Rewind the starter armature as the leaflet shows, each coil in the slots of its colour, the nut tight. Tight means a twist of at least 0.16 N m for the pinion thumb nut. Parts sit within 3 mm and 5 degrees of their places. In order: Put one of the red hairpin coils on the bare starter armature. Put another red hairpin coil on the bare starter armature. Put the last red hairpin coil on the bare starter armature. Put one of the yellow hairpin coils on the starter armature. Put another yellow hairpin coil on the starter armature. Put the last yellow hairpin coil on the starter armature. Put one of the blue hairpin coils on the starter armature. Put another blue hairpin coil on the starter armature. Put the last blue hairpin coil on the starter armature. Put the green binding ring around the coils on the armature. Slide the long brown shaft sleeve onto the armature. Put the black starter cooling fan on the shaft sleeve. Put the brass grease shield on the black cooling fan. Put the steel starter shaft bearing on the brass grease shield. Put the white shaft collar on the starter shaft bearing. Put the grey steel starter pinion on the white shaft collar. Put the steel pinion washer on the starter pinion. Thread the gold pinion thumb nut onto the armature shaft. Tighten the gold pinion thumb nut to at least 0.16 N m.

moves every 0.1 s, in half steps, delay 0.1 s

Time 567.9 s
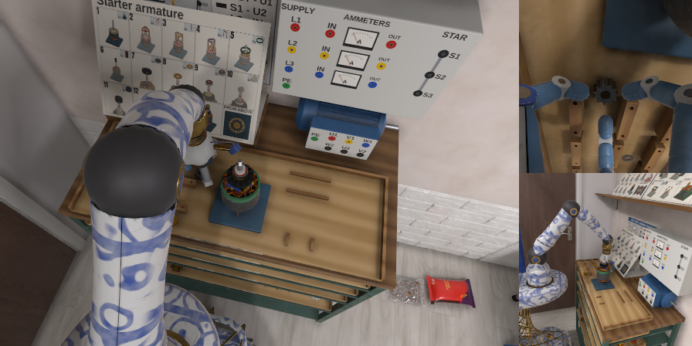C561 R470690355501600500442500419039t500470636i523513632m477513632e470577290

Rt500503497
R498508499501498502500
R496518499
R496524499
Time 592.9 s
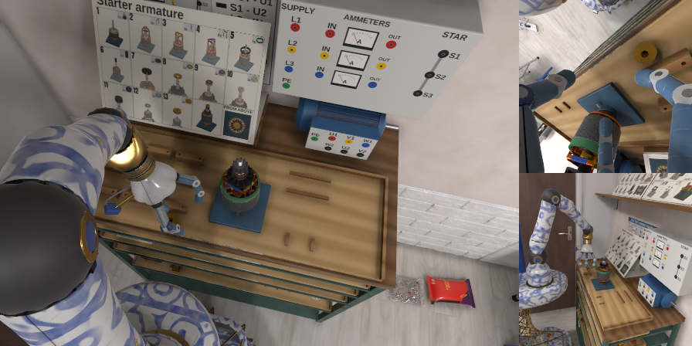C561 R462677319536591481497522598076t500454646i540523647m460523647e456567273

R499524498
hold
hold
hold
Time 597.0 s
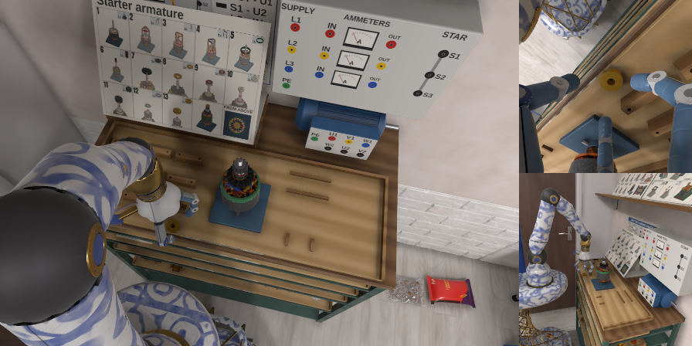C561 R457688319505600497500503600055t500464639i530518638m469517638e460565267

R500514500503500505500i497498497m503498497
Rt500503499i498499499m503499499
R500500500501500502500t500499503i497498499m503498499
Rt500496504i493496497m507496497
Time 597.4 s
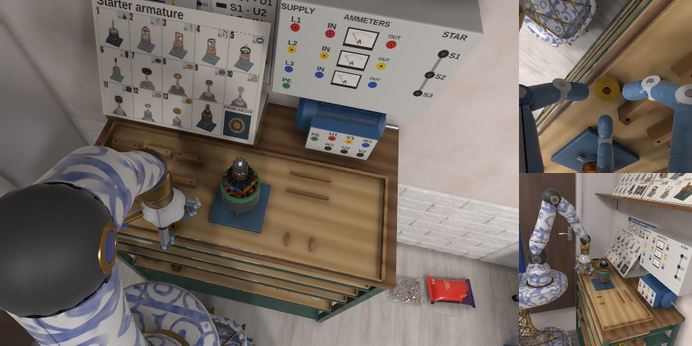C561 R457690319501600500501500600040t500472634i524514633m476514633e461565267

Rt500497501i499499500m501499500
R500502500t500503497
R498510501
R496518499501500502500
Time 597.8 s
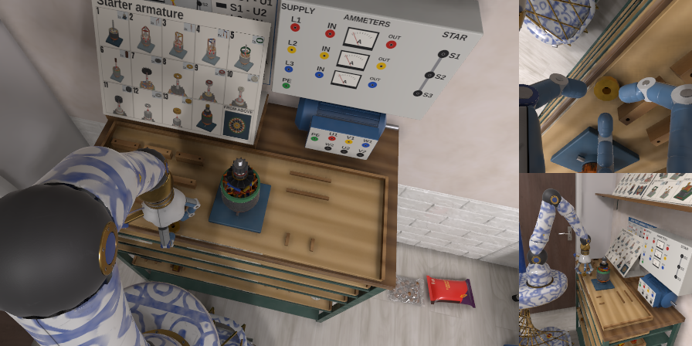C561 R456691319501600500501500600038t500472633i523513633m477513632e461565268

R496524499
R496524501
R498518501
R500512500
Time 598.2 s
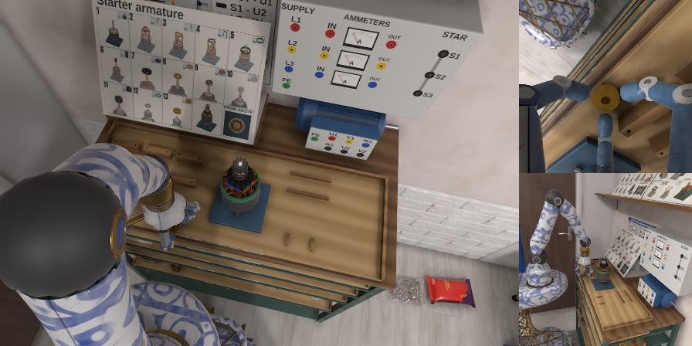C561 R456695319500600500501500600037t500473633i523513633m477513633e462567272

hold
hold
hold
Rt500505500i495498500m504498500
hold
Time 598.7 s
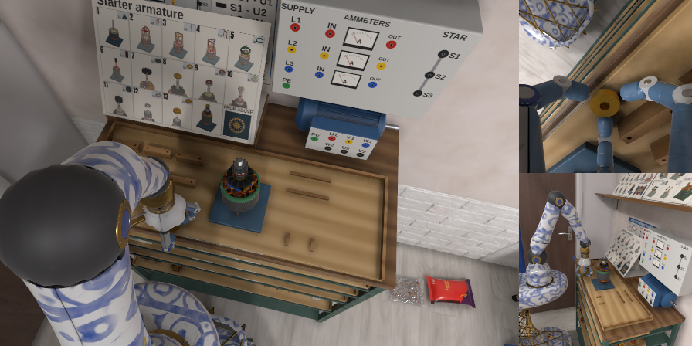C561 R456696319500600500501500600037t500473633i523513633m477513633e462567273

Rt500504500i495498500m504498500
Rt500503500i496497500m504498500
Rt500498500i496497500m501500500
Rt500500498i498498498m502499498
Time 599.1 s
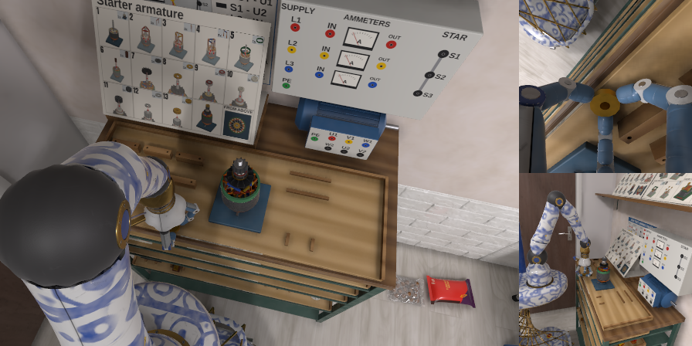C561 R456696319500600500501500600028t500477633i518510634m481511633e462567273

Rt500502497i496497496m505497496
Rt500504498m505497497
hold
Ri497499499
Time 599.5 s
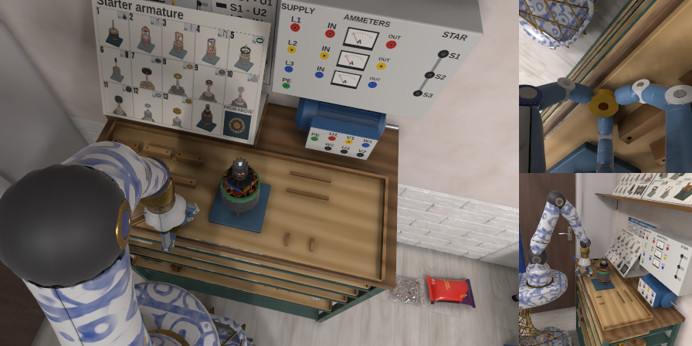C561 R456696319500600500501500600026t500477632i517510632m482511632e462567273

hold
hold
R500476500500496500500
R500450500500488500500
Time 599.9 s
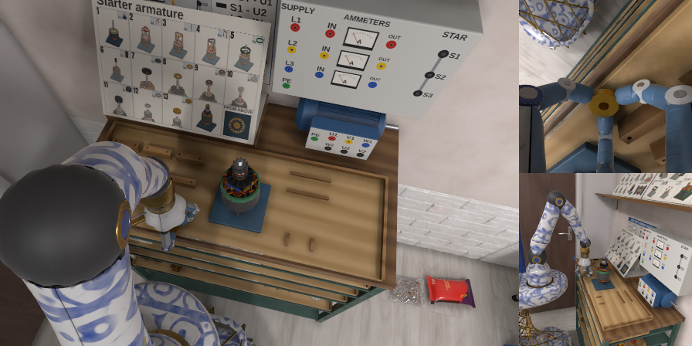C561 R456695319500600500500500600026t500477632i517510632m482511632e462567272

R504418501500466500500
R510396506500444500500i496497497m504496498
R519382509500422500500t500504498i495496497m505496497
R528380513500406500500m505495497
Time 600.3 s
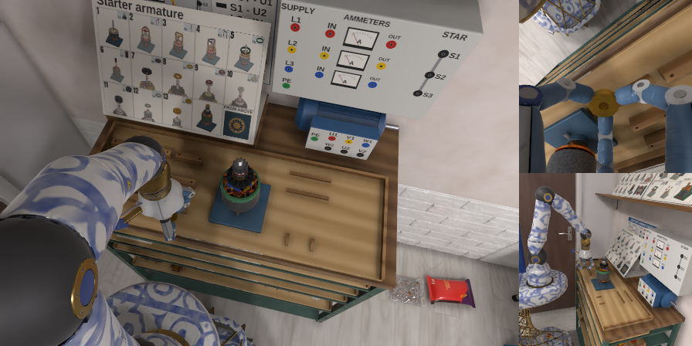C561 R458675320500600501463499593026t500477632i517510632m482510632e458562255

R540388516498398501500
R549398520498396501500
R561408525498396501500
R567414528499396498500
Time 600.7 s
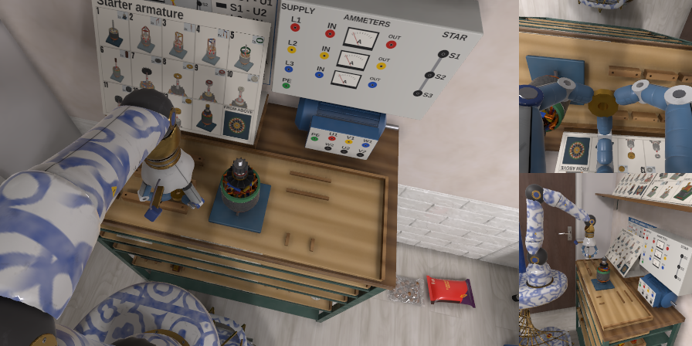C561 R469650325499600500407499536026t500477632i516510632m482509632e456562248

R579420533499398498500
R590426536500400500500
R597446538500412500500
R595466537500426500500
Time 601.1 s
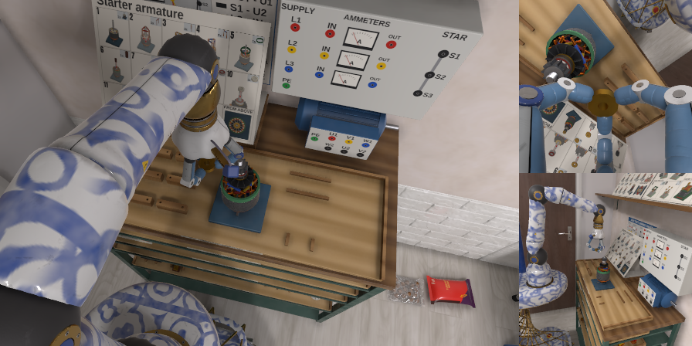C561 R485638331499600500403499476026t500477632i516510632m482509632e461562254

R570494529499450498500
R540516516499470498500
R516516506501486498500
hold
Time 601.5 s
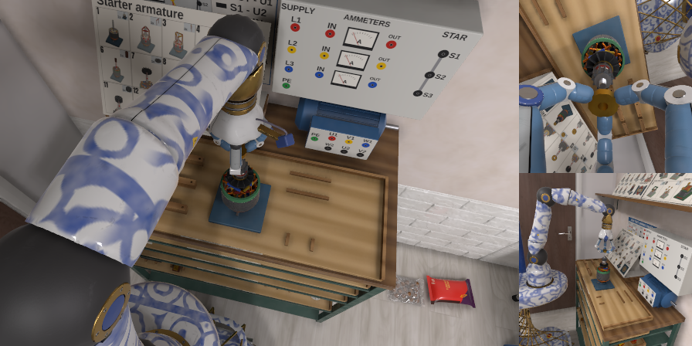C561 R495639335500600500413500451026t500477632i516510632m482509632e465564260

hold
R500500500
hold
R500504500502500499500i497496498
R498508499503500497500
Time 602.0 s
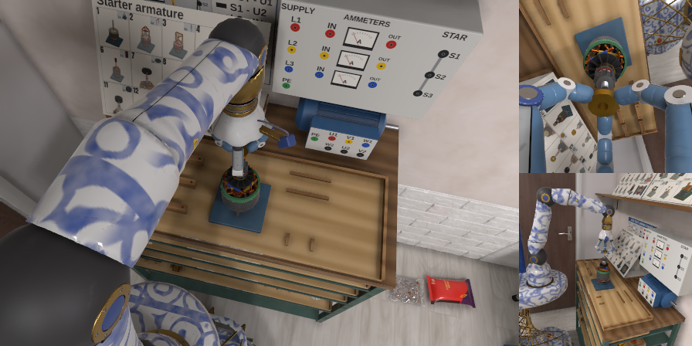C561 R495639335500600500413500451026t500477632i516510632m482509632e465564260

R498510499505500497500
R497512497505500497500
R499512498
R500510500
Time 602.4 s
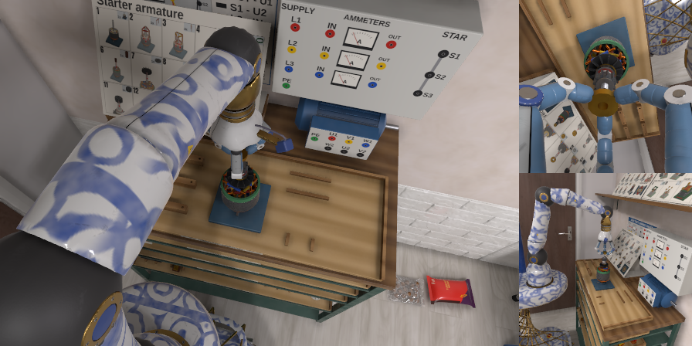C561 R495641334503600503413504451026t500477632i517509632m482509632e464563258

R501510502t500504498i498498499m503497499
R500510500
R500510500m503497498
R500508500
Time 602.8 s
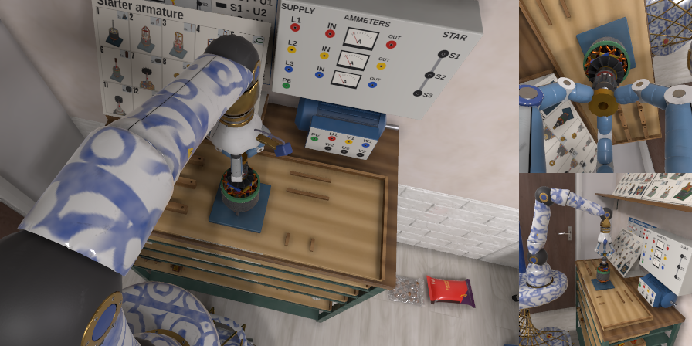C561 R495644335503600504413504451026t500477632i517509632m481510633e464563259

R500508500
R500506500
hold
R500502500t500505497i497497498m504496497
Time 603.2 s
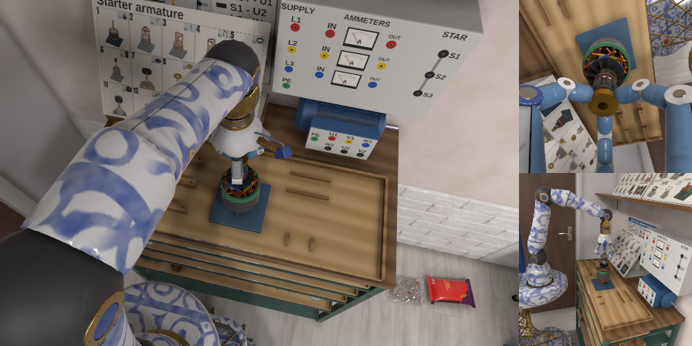C561 R495645334503600504413504451026t500477632i517509632m482509632e464563259

Ri496496497
hold
R500502500499520502500
R501502502495562505500
R501502504495598505500
R501502502497612503500
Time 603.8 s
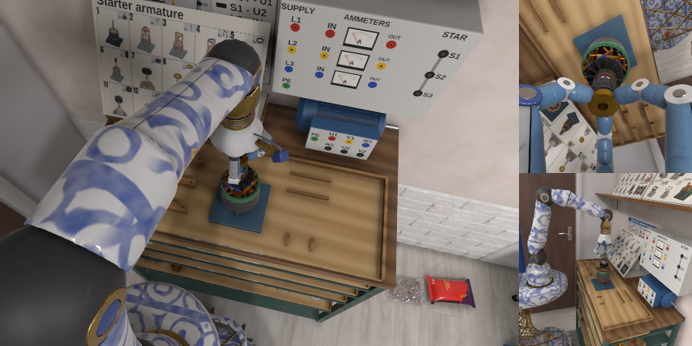C561 R495645335501600501402501478026t500477631i517509631m482510631e465564261

R501500502498612501500
R501500502500614500500
R500502500500614500500
R500502500500612500500
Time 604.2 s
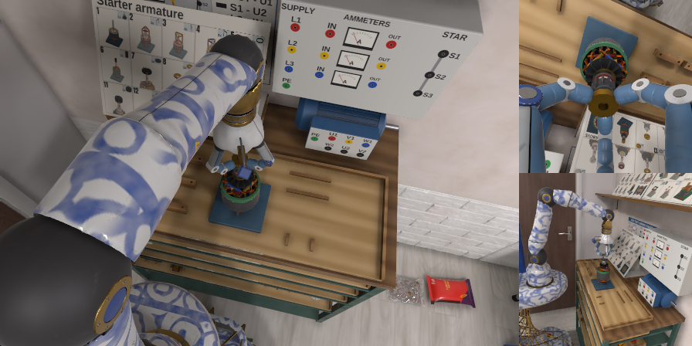C561 R495645335501600501423500564026t500477631i517509631m482510631e465564261

R500502500500612500500
R500500500500612500500
R500500500500612500500
R500502500500614500500
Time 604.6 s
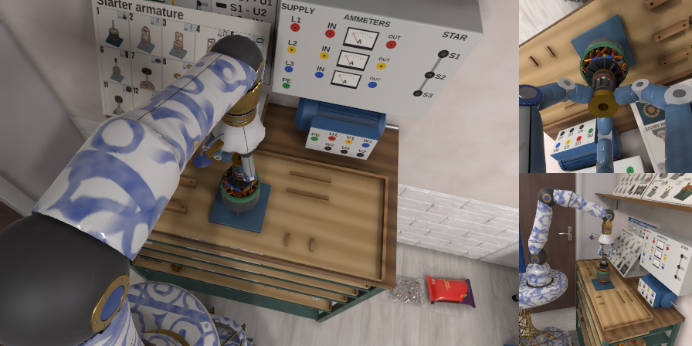C561 R495645335501600500483500599026t500477631i517509631m481510632e465564262

R500502500502614499500
R500500500502612499500t500505498i497497498m505495497
R499500498501612502500
R498502499501612502500
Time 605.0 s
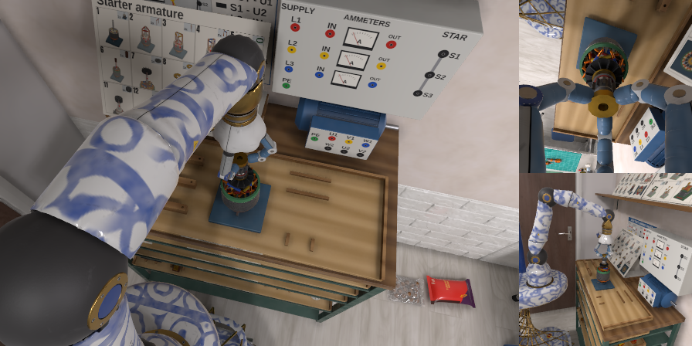C561 R496645335501600501561499579026t500477631i517509631m481510632e464564262

R498502499500612500500
R498500501500612500500
R498502501500612500500
R498502501500612500500
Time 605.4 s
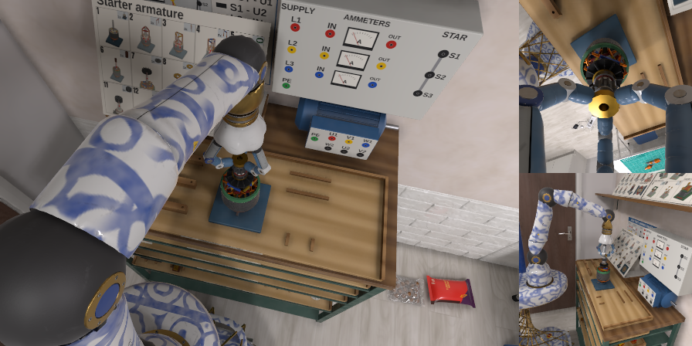C561 R496645335500600500599500510026t500478631i517509632m482510632e464564263

R498500501500612500500
R498502501500612500500
R498502501499612498500
R498500501499612498500
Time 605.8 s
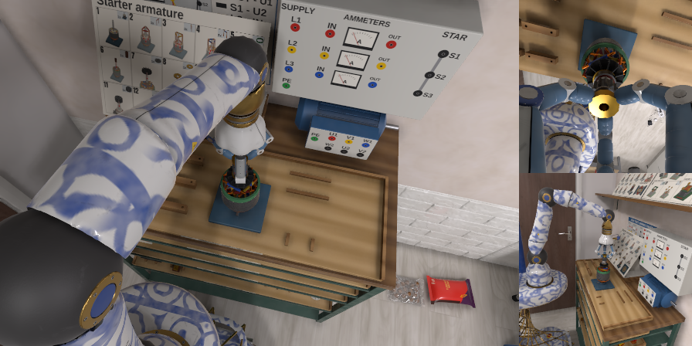C561 R496645335500600500576500435026t500478631i517510632m482510631e463564263

R496500501500612500500
R496502501500612500500
R499502502500592500500
R499500502500550500500
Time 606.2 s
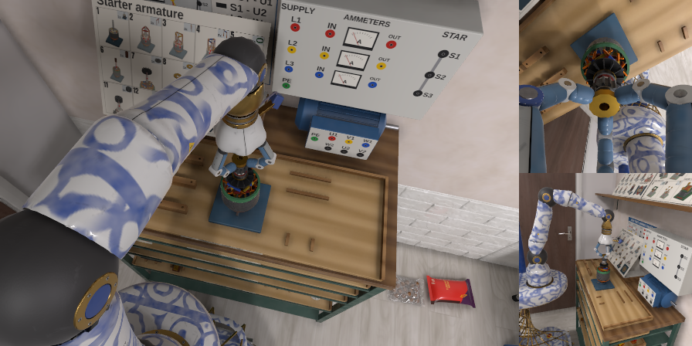C561 R496645334500600500500500400026t500478631i518509632m482510631e462564263

hold
hold
Ri496497498m503495497
R499502502500500500500t500501499i499499499m501498499
Rt500499500i501500500m499500500
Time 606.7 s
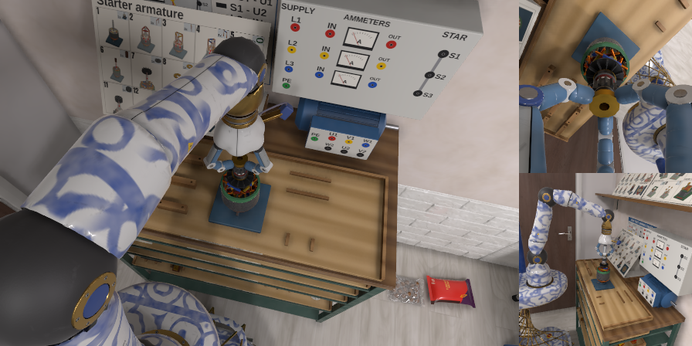C561 R496645334500600500493500400026t500478631i518510632m482510631e462564262

Ri501500500m499500500
Rt500498500i501501500m498501500
Rt500497500i502501500m498501500
Rt500498500m498501500
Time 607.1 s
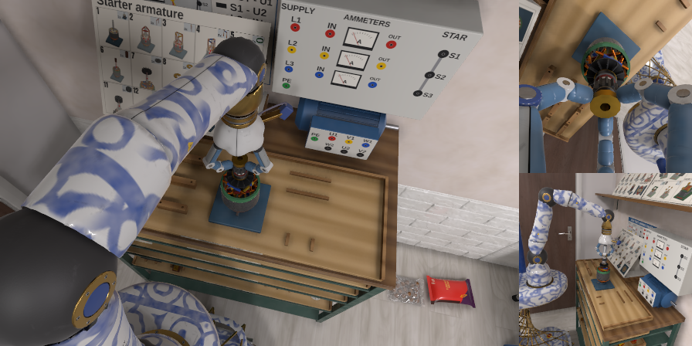C561 R495646335500600500493500400031t500475631i520511632m480512632e462564263

hold
hold
hold
R502498499500494500500
R502498499500460500500
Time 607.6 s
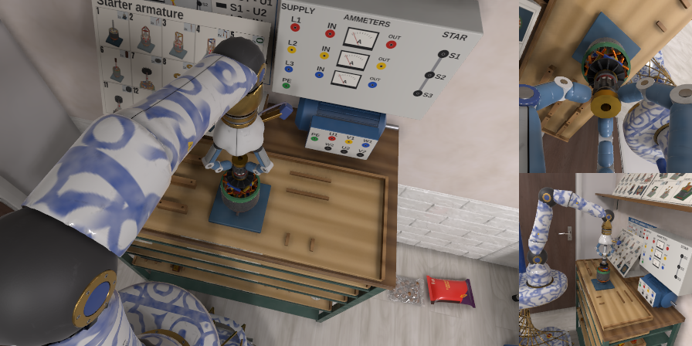C561 R495646335500600500494500400033t500474631i521511632m479512632e462564263

R500500500500418500500i501501500
R501500502500394500500t500500501m499500501
R501500502500390500500
R500500500500390500500
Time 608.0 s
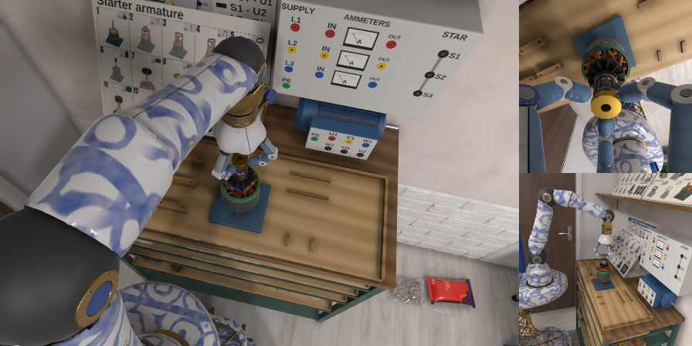C561 R496646335500600500558500418034t500474632i522512632m478512632e463564263

R500500500500388500500m500501500
R500500500500388500500m500501500
R501500502500390500500
R501500502500390500500
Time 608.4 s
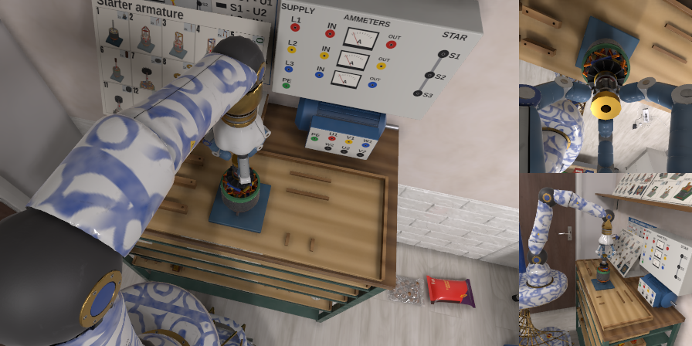C561 R496646335501600500599499485035t500474632i522512632m478513633e463564263

R500500500500390500500
R500500500500388500500
R498498501500388500500
R498498501500390500500
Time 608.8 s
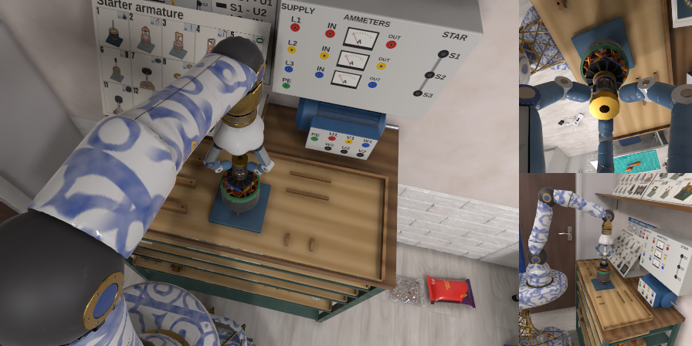C561 R495646335501600501572499569035t500474632i522512632m478513633e464564262

R500500500500390500500
R500500500498388501500
R498500501498388501500
R498500501500390500500
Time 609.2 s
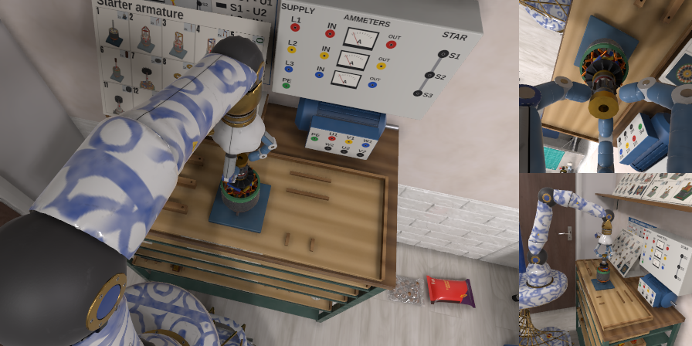C561 R495646335501600500500500600035t500474632i522512632m478513633e464564262

R499500498500390500500
R499500498500390500500
R499500498500390500500
R499498498500390500500
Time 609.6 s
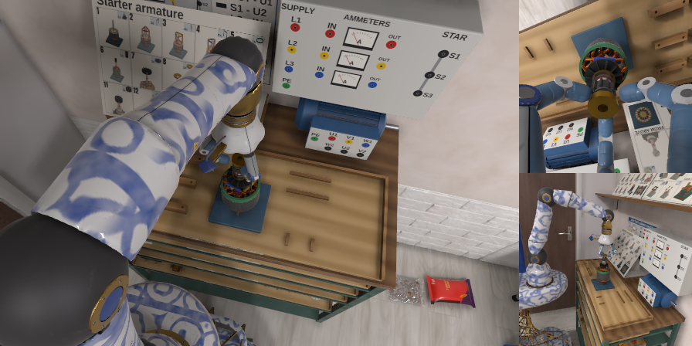C561 R495646335500600501428500570035t500474632i522512632m478513633e465564261

R500498500500388500500
R500500500500388500500
R502500499500388500500i499500501m502499500
R501500498500390500500i496498501m504497500
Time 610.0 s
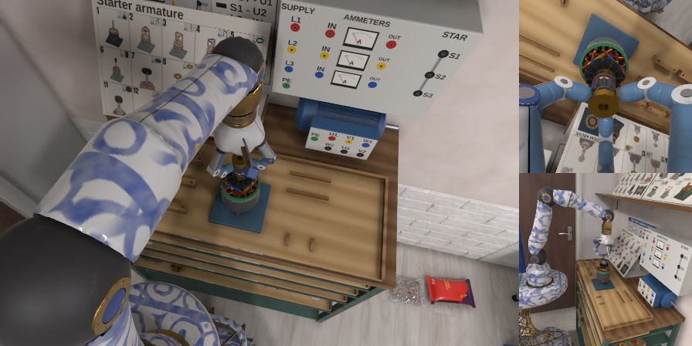C561 R495646335500600501400500506034t500474632i522512632m478513633e465564261

R501500498499394498500
R500500500499430498500i496497500m504497500
R500500500500472500500i499500499m504498500
Ri499499499m501500500
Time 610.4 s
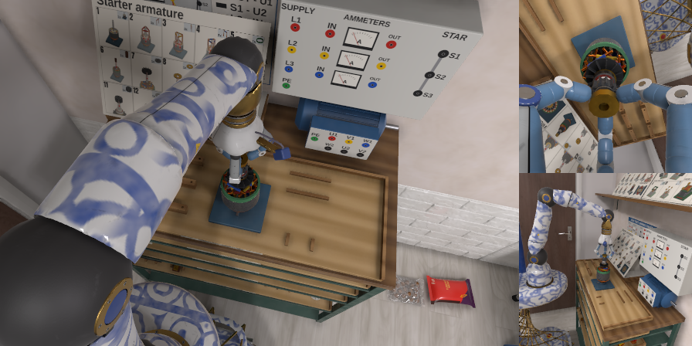C561 R495646335500600500410500456029t500474632i519511633m482510633e465564261

Rt500503499i496497497m503499498
R500500500500506500500i495497497m504498497
R500500500500540500500i496498498m503499498
R500498500500582500500i496497498m503498498
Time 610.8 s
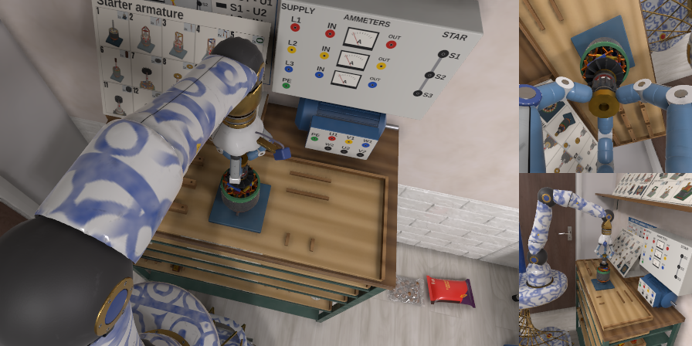C561 R495646335500600500406500466027t500476632i518510632m483510632e465564261

R500498500500606500500t500503499i495497498m504498498
R500500500500612500500i494497497m505497497
R501500502500612500500t500504498i493498496
R501498502500612500500t500504498i492498496m506495496
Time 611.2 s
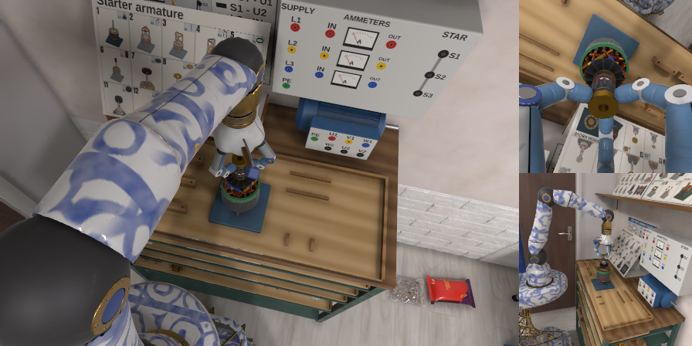C561 R495646335500600500410500543026t500476632i518509632m483510632e465564261

R501498502500610500500
R500498500500612500500
R500498500500612500500
R500500500500610500500
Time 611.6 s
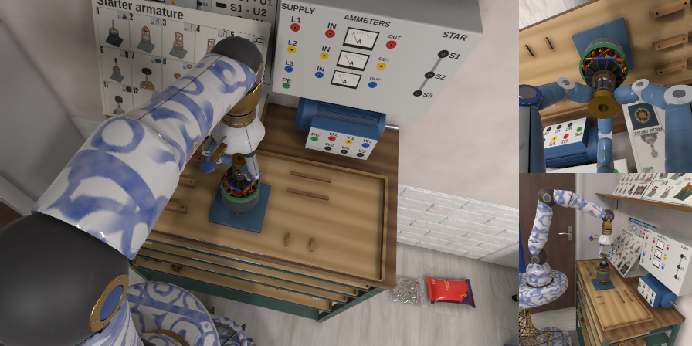C561 R495646335501600500469500595026t500476632i517509632m482510632e464564262

R500500500500610500500m507495496
R500498500500612500500
R500498500500612500500i493498496
R499498498502612499500
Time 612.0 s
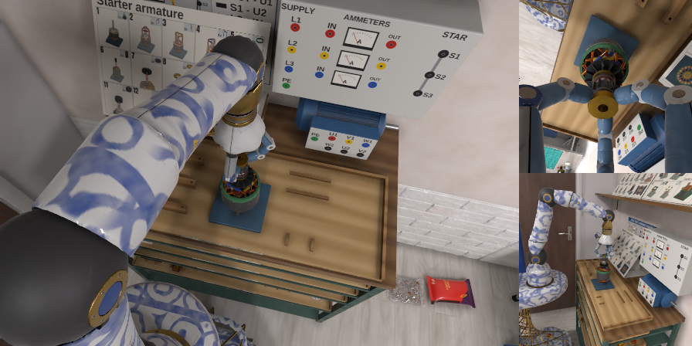C561 R496646335501600500547500588026t500477632i517509632m482510632e464564263

R499498498502612499500
R499498498501612502500i493498496
R500500500501612502500m507495496
R498500499500610500500
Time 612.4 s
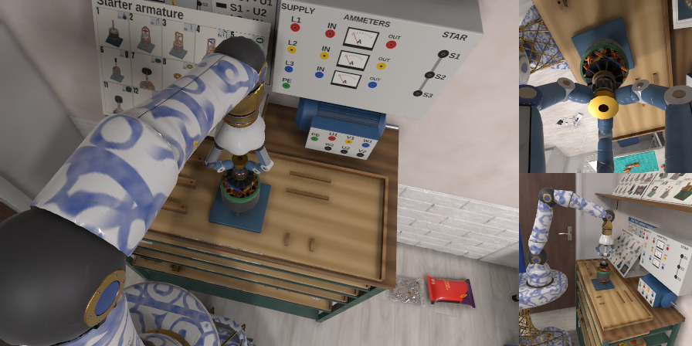C561 R496646335500600500596500527026t500477632i517510632m482510632e464564263

R498498499499610498500
R498498499500610500500i493498496
R498500499502612499500
R498500499500612500500
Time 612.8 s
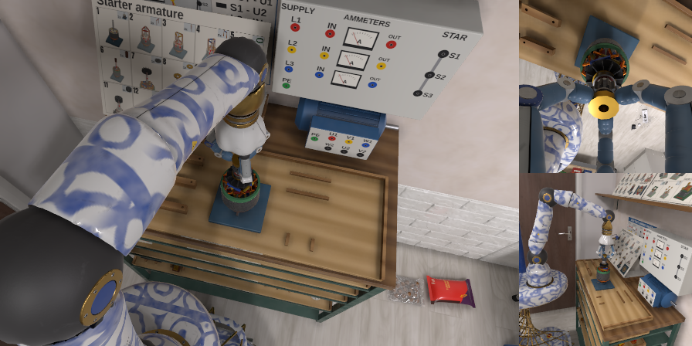C561 R496646335500600501580500441026t500477632i517510632m482510632e463564263

R498498501500612500500
R496498501500610500500i492498496m507494495
R496498501499610498500
R496500501500606500500
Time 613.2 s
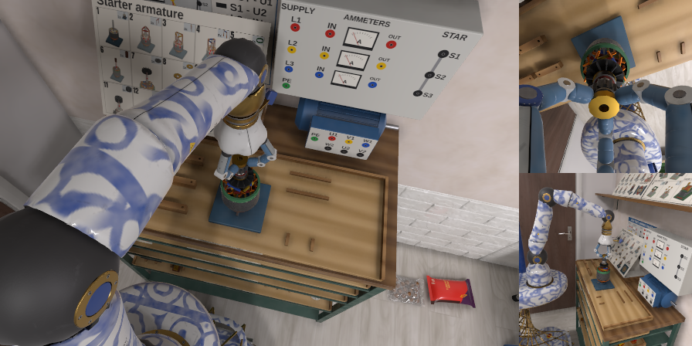C561 R496646335500600500523500403026t500477632i517510632m482510632e462564263

R496500501500570500500
R498498501500530500500
hold
Rm507495496
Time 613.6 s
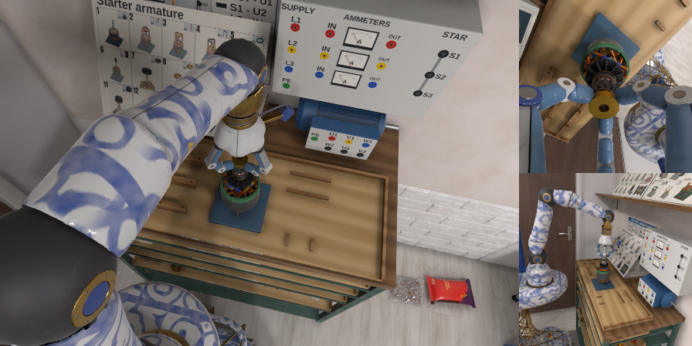C561 R496646334500600500491500400026t500477632i517510632m482510632e462564263

Ri494499497m506496497
Rt500501500i498499499m502498499
Rt500499500i501500500m499500500
Ri501501500m499500500
R499500502t500498500i501501500m498501500
Rt500497500i501501500
Ri502501500m498501500
Rt500499499i501501499
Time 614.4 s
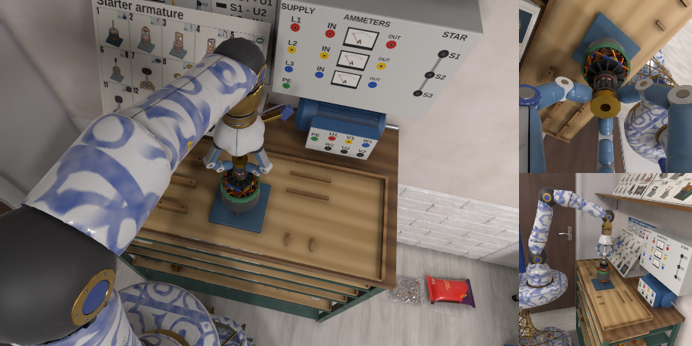C561 R495646335500600500491500400032t500474632i520512633m480512633e462564263

Ri501501499
Rt500501500i502501499m498501499
Ri502501500m498501500
Rt500500501
R500500500500494500500
R500500500500460500500
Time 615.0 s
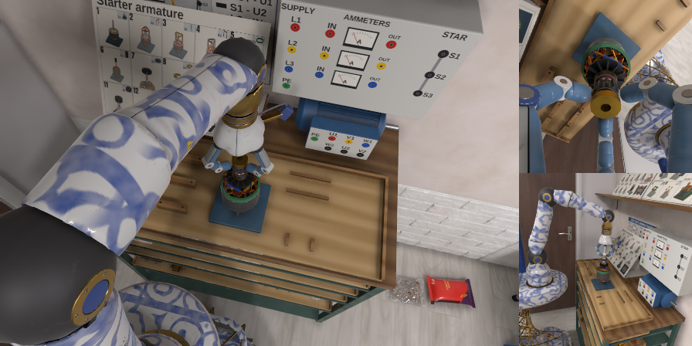C561 R495646335500600500493500400036t500474632i522513632m478513633e462564263

R500500500500418500500
R500498500500394500500
R502498499500388500500
R502500501500388500500
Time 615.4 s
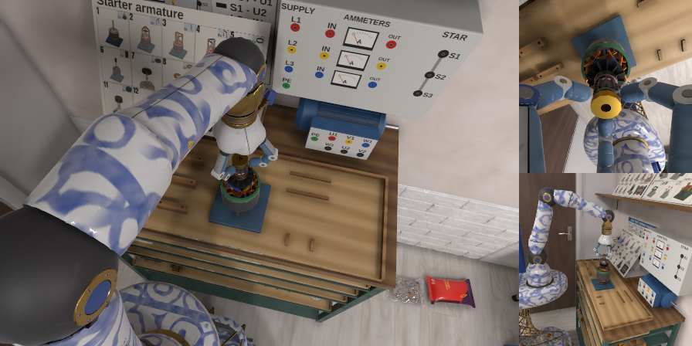C561 R496646335500600500557500418036t500474632i522514632m477513633e463564263

R501500502500388500500
R501500502500388500500
R500500500500390500500
R500500500501390502500
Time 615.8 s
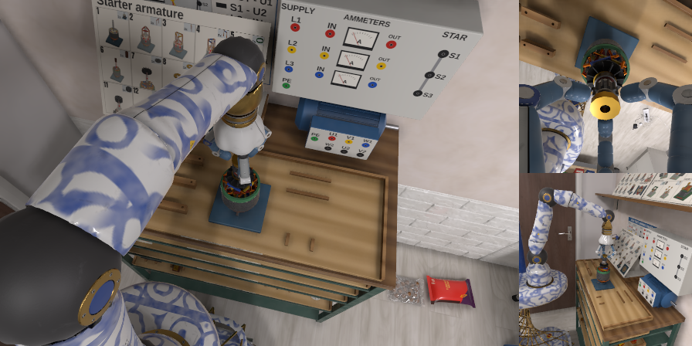C561 R496646335501600500599499485036t500474632i522514632m477513633e463564263

R498498501501388502500
R498498501500388500500
R498500501500390500500
R500500500500390500500
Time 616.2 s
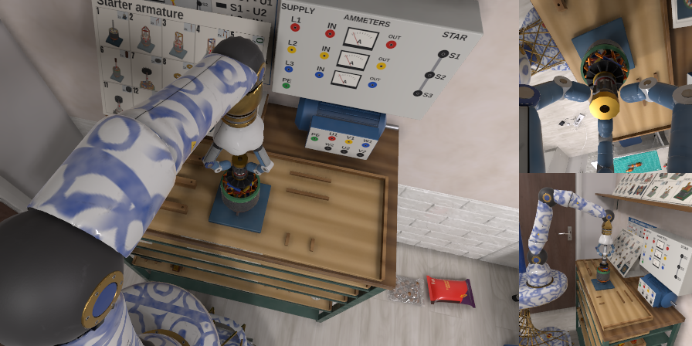C561 R495646335500600501580499561036t500474632i522514632m477513633e464564262

R500500500500388500500
R500500500500388500500
R498500501500390500500
R498500501500388500500
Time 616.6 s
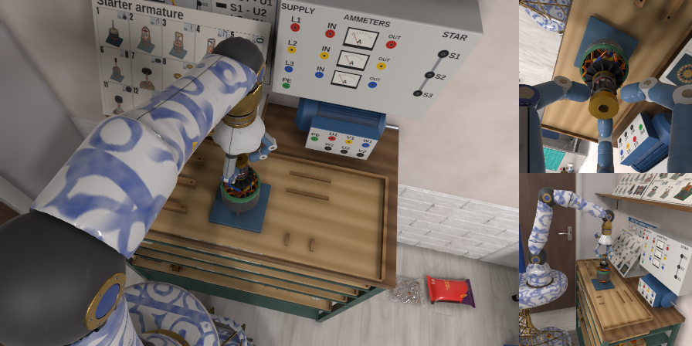C561 R495646335500600501511499599036t500474632i522514632m477513633e464564262

R499500498500388500500
R499500498500388500500
R500498500500390500500
R500498500500390500500
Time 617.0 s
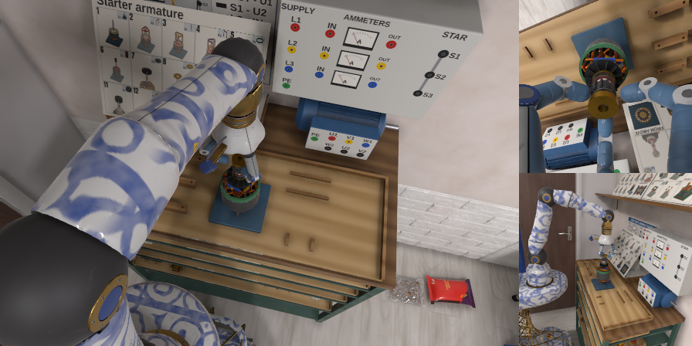C561 R495646335500600501435500576036t500474632i522514632m477513633e465564262

R499500498500390500500
R499500498500388500500
R499500498499388498500t500503501i499499501m502499500
R502500499499390498500t500505501i497497501m505497500
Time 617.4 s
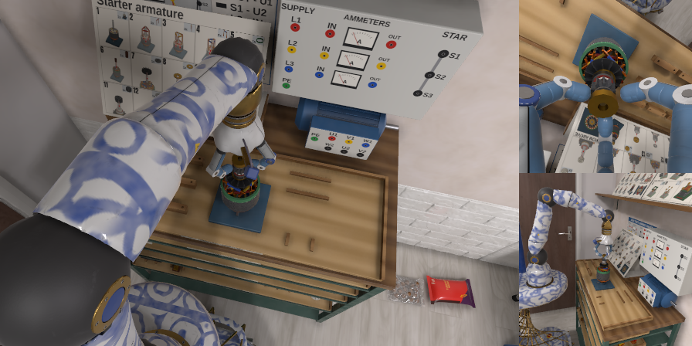C561 R495646335501600500400501496034t500475633i522513633m478512633e465564261

R502500499500394500500t500505500i496497500
R500500500500428500500t500499500i495497500m505497500
Ri495497500m501500500
Rt500501499i498499499m502499499
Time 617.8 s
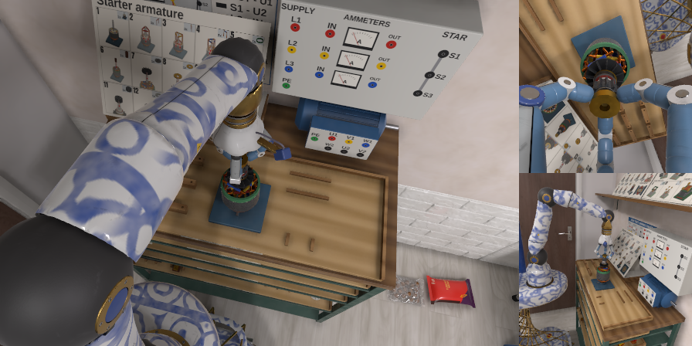C561 R495646335501600500410501456028t500475633i518511633m482510633e465564261

R500500500500500500500t500505498i496497497m505498497
Rt500505497i495497496m506497496
Rt500504498m505497497
R500498500500506500500
R500498500500540500500
